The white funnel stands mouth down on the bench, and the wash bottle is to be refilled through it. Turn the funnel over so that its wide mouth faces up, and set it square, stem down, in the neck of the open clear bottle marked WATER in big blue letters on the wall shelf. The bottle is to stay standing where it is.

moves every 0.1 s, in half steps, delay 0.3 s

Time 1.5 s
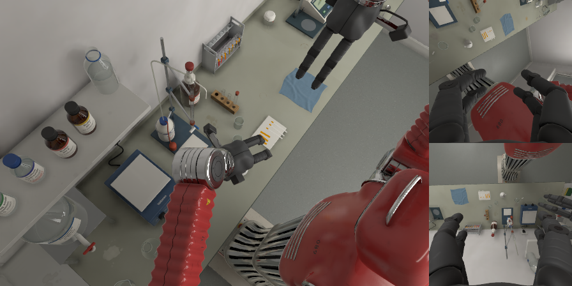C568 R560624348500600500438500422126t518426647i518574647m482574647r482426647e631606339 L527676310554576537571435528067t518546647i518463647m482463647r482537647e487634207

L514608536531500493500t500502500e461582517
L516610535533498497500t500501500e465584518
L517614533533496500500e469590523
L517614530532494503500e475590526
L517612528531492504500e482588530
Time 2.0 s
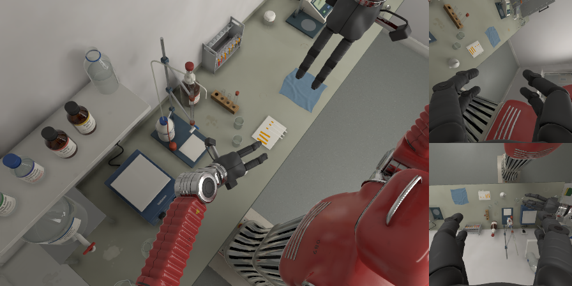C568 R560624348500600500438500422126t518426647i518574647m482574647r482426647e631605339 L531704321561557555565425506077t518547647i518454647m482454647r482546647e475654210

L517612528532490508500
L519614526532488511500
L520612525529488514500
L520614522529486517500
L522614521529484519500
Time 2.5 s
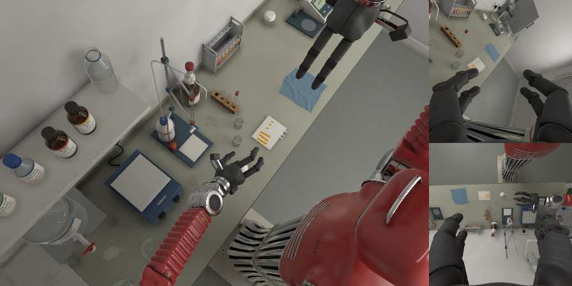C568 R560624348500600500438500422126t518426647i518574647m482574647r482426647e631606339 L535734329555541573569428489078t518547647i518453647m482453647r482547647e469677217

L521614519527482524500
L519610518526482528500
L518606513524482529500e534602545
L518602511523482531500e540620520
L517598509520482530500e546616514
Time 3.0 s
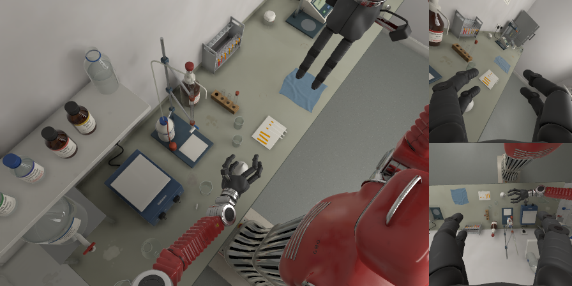C568 R560624348500600500438500422126t518426647i518574647m482574647r482426647e631606339 L540763335539529587581445482078t518547647i518453647m482453647r482547647e471700230

L518596508519484532500e553614508
L518592505516484535500e559606502
L517586503513482534500
L514578503511484533500
L513564502510486529500
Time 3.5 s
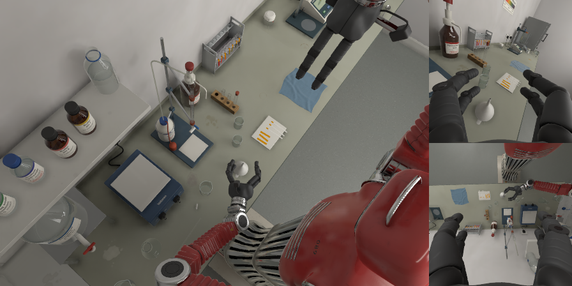C568 R560624348500600500438500422126t518426647i518574647m482574647r482426647e631606339 L544790339519519596595473487078t518547647i518453647m482453647r482547647e482728237

L508550500508488523500
L507532499504492516500
L501514499
hold
hold
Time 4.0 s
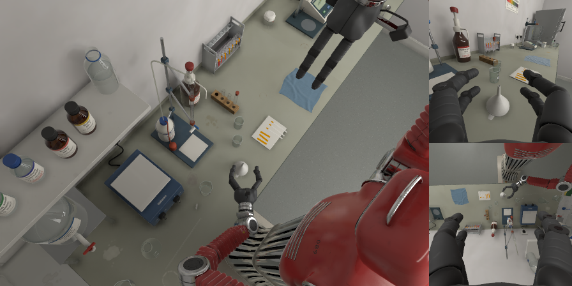C568 R560624348500600500438500422126t518426647i518574647m482574647r482426647e631606339 L546807339503513599600498498078t518547647i518453647m482453647r482547647e496746239

hold
hold
hold
L500494500
hold
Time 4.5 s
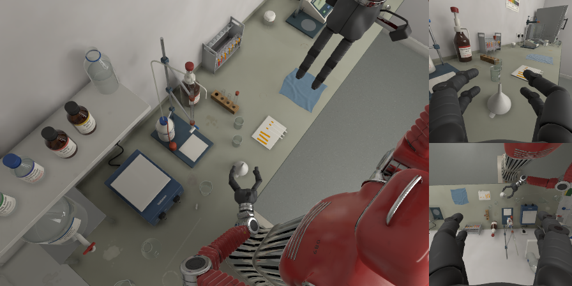C568 R560624348500600500438500422126t518426647i518574647m482574647r482426647e631606339 L546808339502513599600500498078t518547647i518453647m482453647r482547647e498748239

hold
L501500501
L501512510t500496500i500503500m500503500r500497500
L501528518t500495500i500506500m500506500r500494500
L502540523t500484498i500522497m500522497r500478497
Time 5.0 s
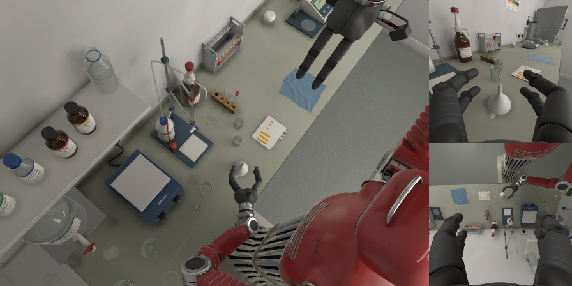C568 R560624348500600500438500422126t518426647i518574647m482574647r482426647e631606339 L546808339502513599600500498078t518547647i518453647m482453647r482547647e498748239

L502546526t500499500i500501500m500501500r500499500
L501546521i500496500m500496500r500504500
L501544518
L499538514e535526506
L501532510e534524501
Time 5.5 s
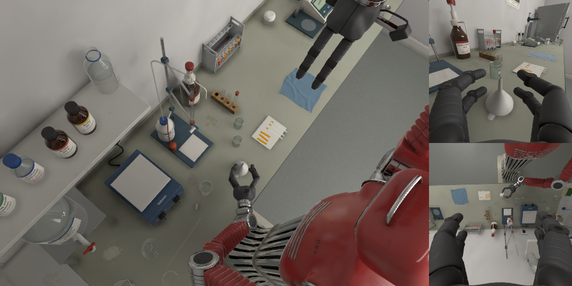C568 R560624348500600500438500422126t518426647i518574647m482574647r482426647e631606339 L546817345502513599600500498058t518538646i518464646m482464646r482536646e503751243

L501526507
L500516506
L500510503
L500502500
hold
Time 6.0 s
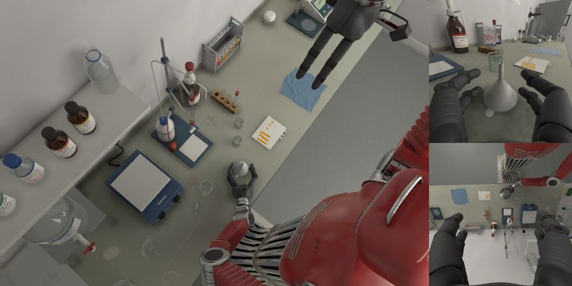C568 R560624348500600500438500422126t518426647i518574647m482574647r482426647e631605339 L546825348502513599600500498070t518543647i518457647m482457647r482543647e512757245

hold
L501502499t500497500i500504500m500504500r500496500
L501506499t500495500i500505500m500505500r500495500
Lt500495500i500505500m500505500r500495500
L500500500t500495500i500505500m500505500r500495500
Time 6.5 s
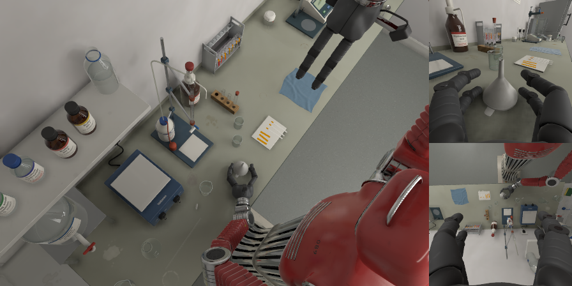C568 R560624348500600500438500422126t518426647i518574647m482574647r482426647e631605339 L546827348502513599600500498070t518543647i518457647m482457647r482543647e514757246

Lt500495500i500505500m500505500r500499500
Lt500495500i500505500m500499500
Lt500495500i500505500m500499500
Lt500495500i500505500
Lt500495500i500505500
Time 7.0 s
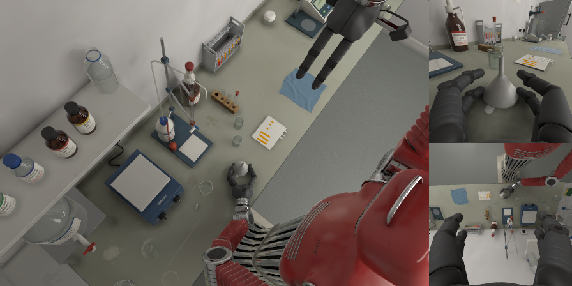C568 R560624348500600500438500422126t518426647i518574647m482574647r482426647e631605339 L546828348502513599600500498055t518535647i518464647m482462647r482539647e515758246

Lt500495500i500505500
Lt500494500i500505500
Lt500494500i500505500
Lt500494500i500505500
Lt500494500i500505500
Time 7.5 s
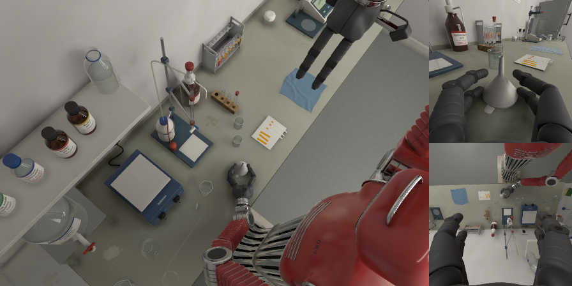C568 R560624348500600500438500422126t518426647i518574647m482574647r482426647e631605339 L546828348502513599600500498040t518528647i518471647m482461647r482539647e515758246

Lt500494500i500505500
Lt500495500i500505500
Lt500495500i500505500
Lt500495500i500505500
Lt500495500i500505500
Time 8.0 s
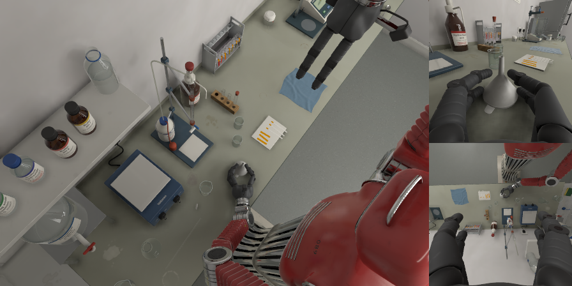C568 R560624348500600500438500422126t518426647i518574647m482574647r482426647e631605339 L546828348502513599600500498024t518518647i518479647m482461647r482539647e515758246

Lt500495500i500505500
Lt500499500i500505500
Li500505500
Lt500497499i500503499m500503500r500497500
Lt500492497i500506497m500508499r500492499
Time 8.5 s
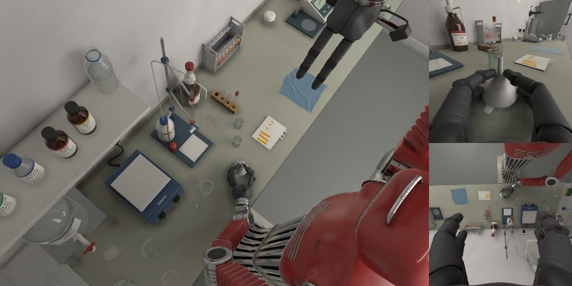C568 R560624348500600500438500422126t518426647i518574647m482574647r482426647e631605339 L546828348502513599600500498010t518512647i518485647m482460647r482539647e515758246

Lt500489495i500510495m500513498r500486498
Lt500489495i500512494m500515498r500486498
Lm500499500r500503500
Li500508497m500499500r500506500
hold
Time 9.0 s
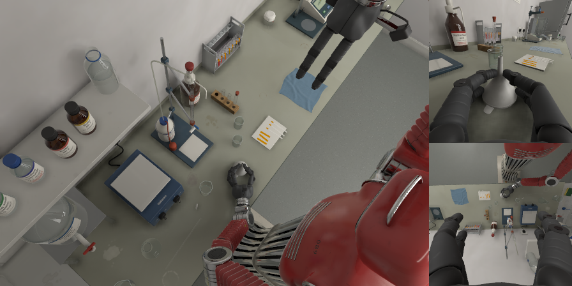C568 R560624348500600500438500422126t518426647i518574647m482574647r482426647e631605339 L546828348502513599600500498007t518510646i518487646m482461646r482536646e515758246

Lm500502500r500505500
Lt500492497r500500501
Lr500498500
hold
hold
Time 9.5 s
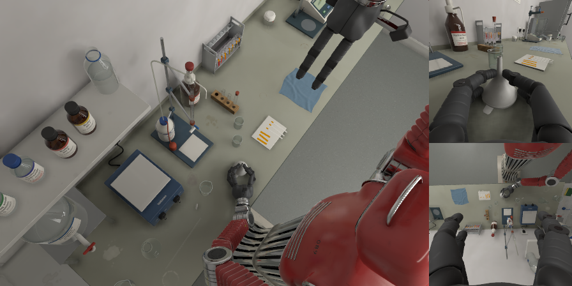C568 R560624348500600500438500422126t518426647i518574647m482574647r482426647e631605339 L546828348502513599600500498007t519509646i518486646m482460646r482541646e515758246

hold
hold
L499474499505498493500
L496448498509494483500
L492422500514492474500r500499500
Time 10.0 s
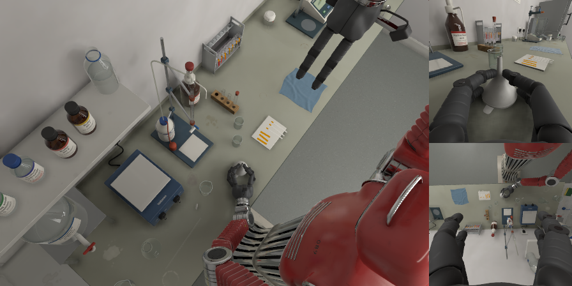C568 R560624348500600500438500422126t518426647i518574647m482574647r482426647e631605339 L546828348502513599600500498007t519509646i518486646m482460646r482539646e515758246

L490410498517492468500m500501500
L483400497518492467500e457480480
L482398495521492467500e460478480
L478398493521494467500i500507498m500500501
L476396492521494467500
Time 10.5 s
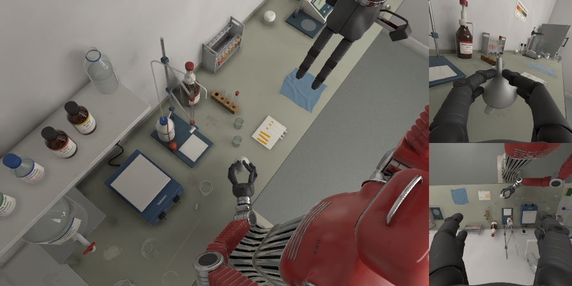C568 R560624348500600500438500422126t518426647i518574647m482574647r482426647e631605339 L544812348498503600598480503007t519509646i518486646m482461646r482539646e508755242

L475398491521494467500
L472398490521494467500e470480476
L468398489521496467500e470476479
L464396487523496465500e470476476
L462400489521496464500e474480475
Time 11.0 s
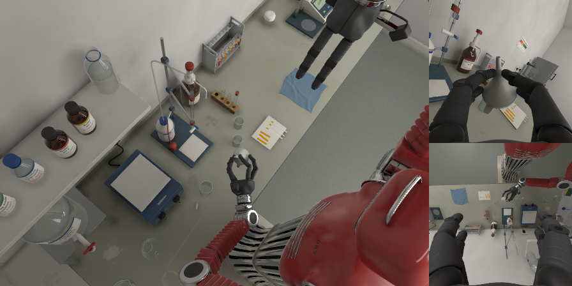C568 R560624348500600500438500422126t518426647i518574647m482574647r482426647e631606339 L538785346490488599588452503007t519508646i518485647m482460647r482539646e498750235

L461402487520496465500e475480476
L458402487521496467500e477480478
L457402488521496467500e478480479
L454402488523498465500e479480481
L452406490521498467500e482480481
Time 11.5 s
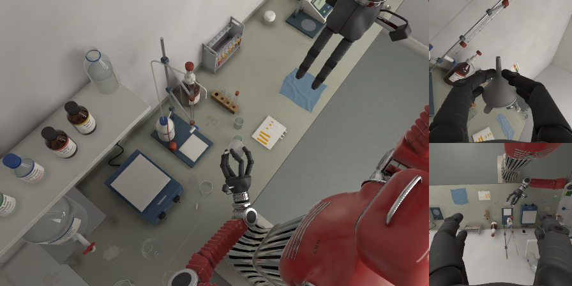C568 R560624348500600500438500422126t518426647i518574647m482574647r482426647e631606339 L527759343481475595568427495007t519508646i518485647m482460647r482539646e491744229

L449406490521498467500e482478481
L449408490521498467500e484480485
L448410491523498465500e483480488
L448412494523498465500
L445414494523500465500
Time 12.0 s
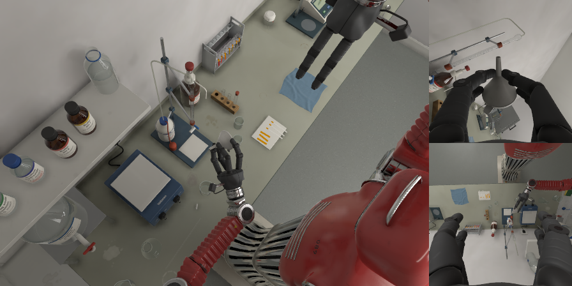C568 R560624348500600500438500422126t518426647i518574647m482574647r482426647e631605339 L514735340470466589544412481007t519508646i518485647m482460647r482539646e485738224

L446420495520500465500
L445420496520500465500
L445422499521498467500e488478505
L443426501521498467500
L443426504521500467500
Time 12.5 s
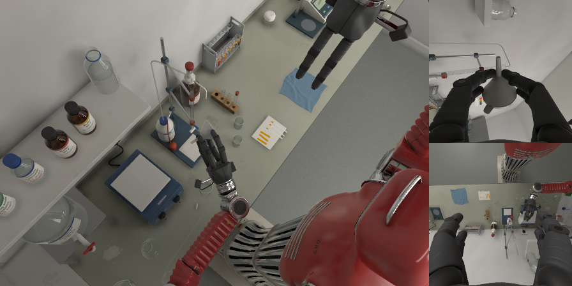C568 R560624348500600500438500422126t518426647i518574647m482574647r482426647e631606339 L500713339458461582515408464007t519508646i518485647m482460647r482539646e482733221

L443430506521500467500
L445432508521500467500
L444438511520500465500
L446438515520500465500
L446440518523500465500e497482532
